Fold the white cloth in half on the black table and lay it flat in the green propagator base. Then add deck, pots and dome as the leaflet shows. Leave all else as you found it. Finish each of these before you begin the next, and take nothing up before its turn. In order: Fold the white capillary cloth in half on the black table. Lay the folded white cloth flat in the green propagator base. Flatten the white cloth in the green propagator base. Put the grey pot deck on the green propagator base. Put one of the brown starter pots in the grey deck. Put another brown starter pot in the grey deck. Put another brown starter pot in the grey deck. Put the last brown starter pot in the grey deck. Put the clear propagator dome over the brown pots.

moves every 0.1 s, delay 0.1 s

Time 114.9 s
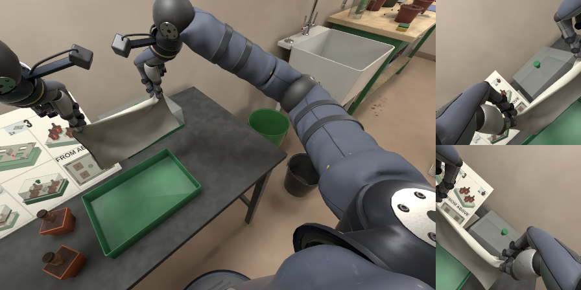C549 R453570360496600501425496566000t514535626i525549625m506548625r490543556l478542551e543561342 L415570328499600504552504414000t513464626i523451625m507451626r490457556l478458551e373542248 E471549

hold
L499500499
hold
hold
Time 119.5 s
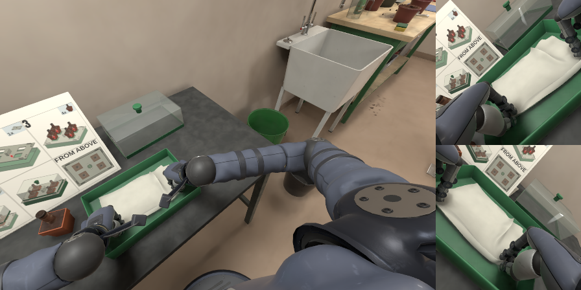C549 R462639324496600501424497564001t515537625i523551626m506554626r490540562l479540556e562596325 L425639291499600504552504415001t515462624i524447626m506446625r490459562l479460555e370581226 E471549

R503500497t500490499i500517499m500512499r500501503l500500503 L503500497i500487499m500489500r500500502l500500502
R503500496t500495500i501510500m500504500r500500502 L503500497t500504500i500494500m500496500r500500502e500498502
R503500497t500499500i501500500 L503500497r500500502l500500502
R502499497i500498500 L502498497m500501500r500500502
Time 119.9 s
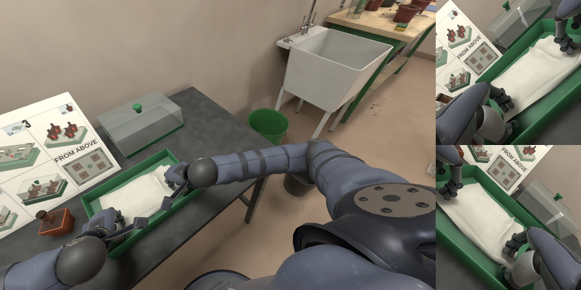C549 R463639322496600501424497564024t515528624i523567625m506567625r490540566l479539559e563597325 L426639290499600504552504415023t515472624i524434625m506434625r490460564l478461558e370581226 E471549

R501492498 L502492498i500501500
R500484499t500497500i500503500m500503500 L500485499t500503500i500497500m500497500l501500501
R499477502e496489509 L499477501i500497500
R497472503t500495500i500504500m500505500 L497472503t500504500i500496500m500496500
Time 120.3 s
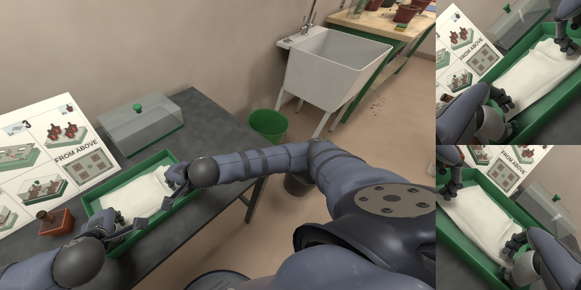C549 R464636322496600501424497564023t515528624i524566625m506566625r490540566l479539559e563596326 L427636289499600504552504415022t515472624i524434626m506434625r490460566l478461559e369580227 E471549

R497473504t500496500i500504500m500504500 L497472504t500504500i500496500m500496500
R497477503 L497477504
R498486501 L498487502
hold
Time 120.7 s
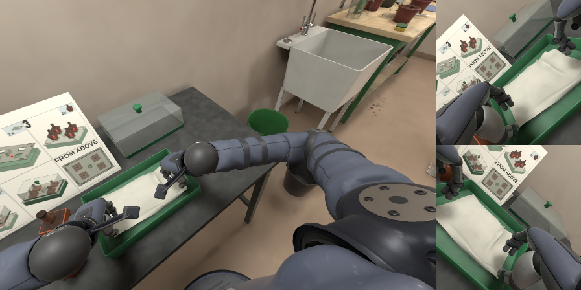C549 R463624323496600501424496564033t515523624i524571625m506571625r490540566l479539559e560591329 L425624291499600504552504415032t515476624i524429626m506429625r490459566l479461560e368575228 E471549

Lt500501500
R500500501
R499501502
R493503507501499499500
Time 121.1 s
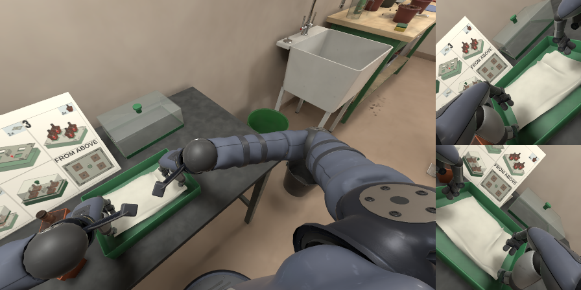C549 R462623323496600501424497564034t515523624i524571625m506571625r490540566l479539559e560591330 L425623291499600504552504415034t515477624i524428626m506429625r490459566l479461560e368574228 E471549

R486507514502498498500
R479511521503498497500 L500500500
R475513525503497497500
R474514525503497497500
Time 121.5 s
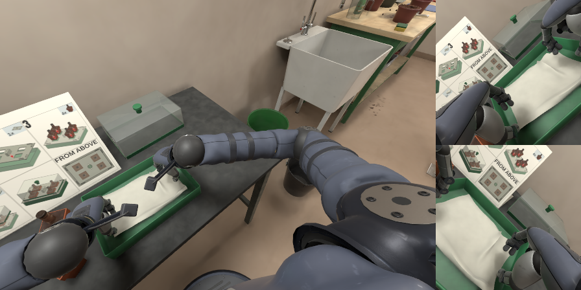C549 R455627331500600504422497562034t515523624i524571625m506571625r490540566l479539559e555591331 L425623291499600504552504415034t515478624i524428626m506429625r490459566l479461560e368574228 E471549

R477514523503497497500e479497504
R484513516502498498500
R491513509502499499500
R496513505
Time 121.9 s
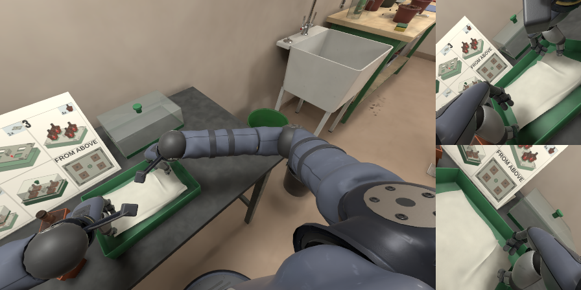C549 R447633339504600507419499559034t515523624i524571625m506571625r490540566l479539559e546590332 L425623291499600504552504415034t515478624i524428626m506429625r490459566l479461560e368574228 E471549

R499514502
R499514501
R500513500
R503507502500501500500
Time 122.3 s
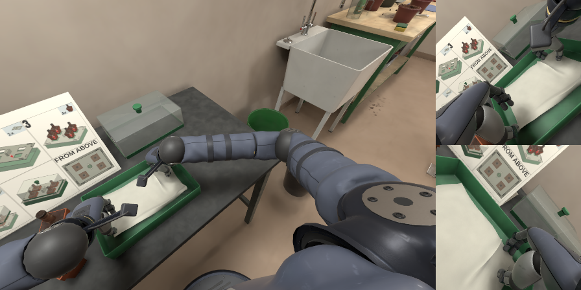C549 R446639341504600508419499559034t515523624i524571625m506571625r490540566l479539559e545593331 L425623291499600504552504415034t515478624i524428626m506429625r490459566l479461560e368574228 E471549

R506502503500502500500
R507501504500502500500
R507500504500502500500
R508501504500502500500t500499501
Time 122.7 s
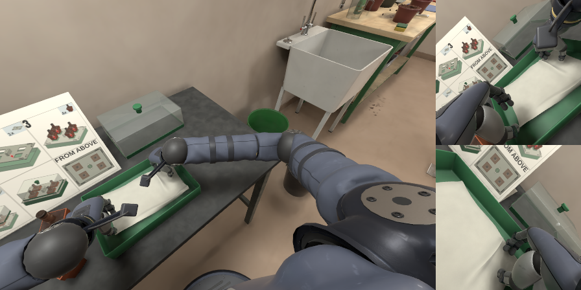C549 R448640342504600508421498561034t515523624i524571625m506571625r490540566l479539559e546593330 L425623291499600504552504415034t515478624i524428626m506429625r490459566l479461560e368574228 E471549

R507499503500502500500
R504492500
R500485498
R500480497499501501500
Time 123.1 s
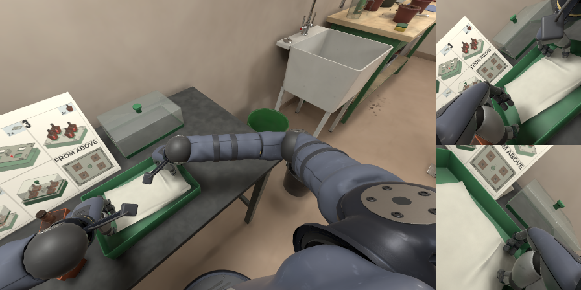C549 R450638342504600508422498563035t515522625i524571625m506571625r490540566l479539559e549593330 L425623291499600504552504415034t515478624i524428626m506429625r490459566l479461560e368574228 E471549

R502477494499501502500
R507476490498501503500e509491504
R511475486496501504500
R511478487495501504500
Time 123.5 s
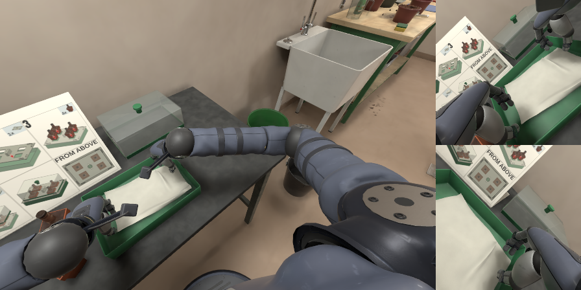C549 R452628339501600505423497564035t515522625i524571625m506571625r490540566l479539559e550590332 L425623291499600504552504415034t515478624i524428626m506429625r490459566l479461560e368574228 E471549

R508484490496500503500
R504492494498500502500
hold
R500500500
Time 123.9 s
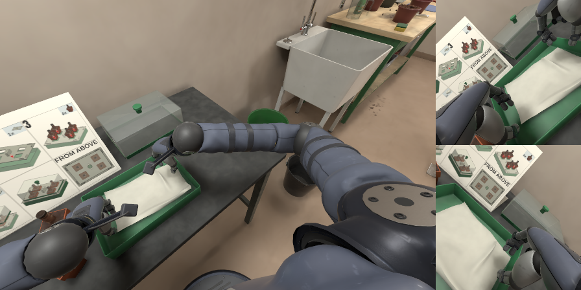C549 R455622335496600501424497564035t515522625i524571625m506571625r490540566l479539559e555588332 L425624291499600504552504415034t515478624i524428626m506429625r490459566l479461560e368574228 E471549

hold
R500498500t500499499i500501500m500502500 L499499501
R500487500 L492494505500501500500
R500473500i500502500 L482489509500502500500e492483489
R499459500t500499500i500501500 L472484513499504500500
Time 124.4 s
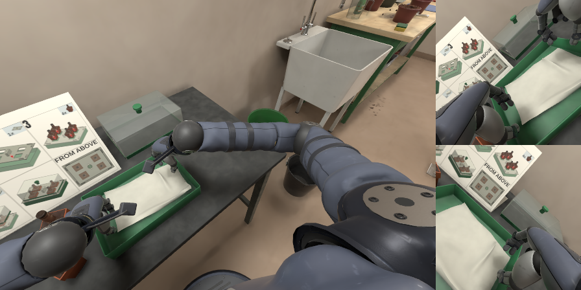C549 R455620335496600501424497564036t515521624i524572625m506573625r490540566l479539559e554587333 L424622292499600504552504415034t515478624i524428626m506429625r490459566l479461560e367573227 E471549

R499452499 L465479515499506500500
R500458499e491478510 L461475512500507499500
R500469500 L460472505500507500500
R500483500 L462470496499508500500
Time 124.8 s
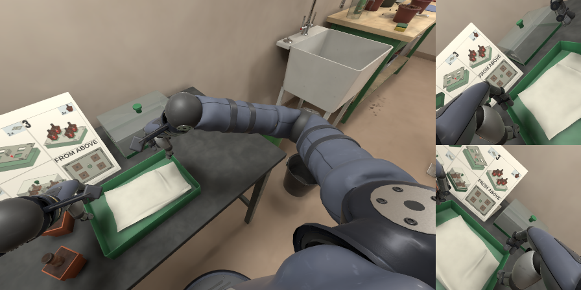C549 R455601335496600501424496564038t515520624i524573625m506573625r490540566l479539559e551579337 L409614298500600503545502411034t515478624i524428626m506429625r490459566l479461560e363563217 E471549

L465470487499508500500
L469470477499508500500
L475472470499508500500
L481475464499507500500
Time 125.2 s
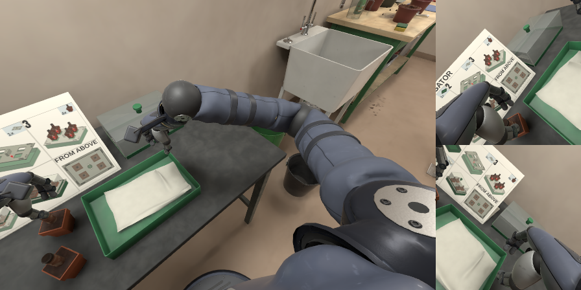C549 R455597335496600501424497564038t515520624i524573625m506573625r490540566l479539559e550577338 L393600292500600501533501406034t515478624i524428626m506429625r490459566l479461560e362554198 E471549

R501500500 L485478463500506500500
L490483470500505500500
L494489479499503500500
L496495490
